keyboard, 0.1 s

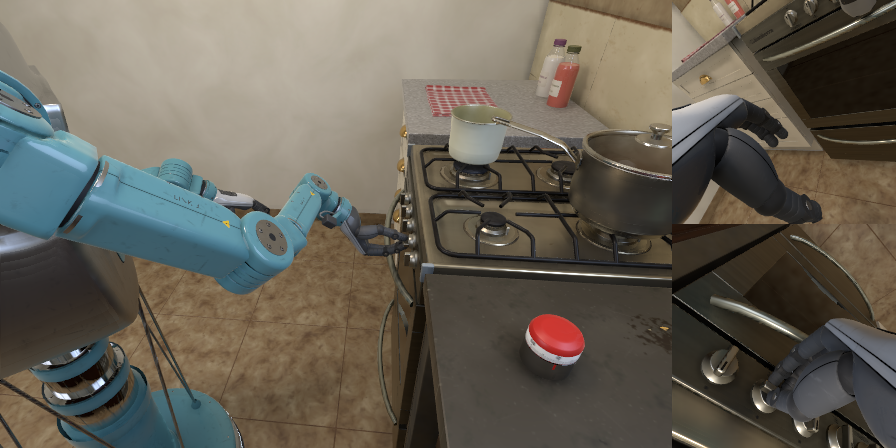R 132 503 653, 99 0 -12, 1 99 11, 3, tips 14 38 123, 21 55 125, 4 58 124. L -223 556 762, 20 98 -6, -82 14 -56, 77, tips 15 -1 125, 21 -93 126, 4 -93 125. Camera 1338, -1 57 82, 100 2 0

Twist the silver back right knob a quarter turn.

R> x1 thumb -1 -5 2 index 1 4 1 middle 0 2 1
